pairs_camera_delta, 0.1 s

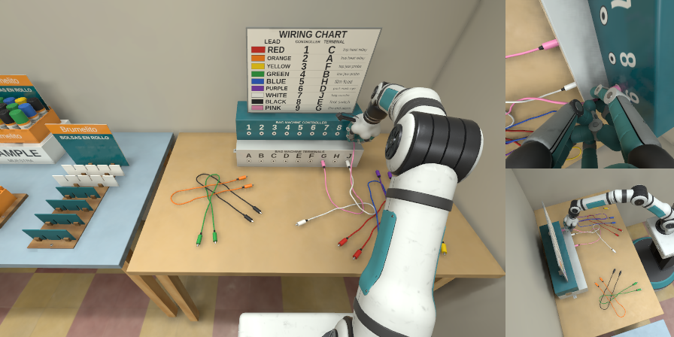R 400 -106 923, 0 44 90, 95 -27 13, 14, tips 0 23 108, 16 -7 150, 8 13 149, 4 -6 127, 22 9 82. Base. Head 0 45. Camera 1557, 0 -71 -71

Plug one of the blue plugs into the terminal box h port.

position x=+0 y=+1 z=+1 grip=+13 thumb thumb_x=+0 thumb_y=+5 thumb_z=-8 index index_x=+6 index_y=-2 index_z=+0 middle middle_x=+4 middle_y=+5 middle_z=+0 ring ring_x=+6 ring_y=-7 ring_z=-11 little little_x=-2 little_y=-2 little_z=+11 | base forward=+0 left=+0 turn_left=+0.0
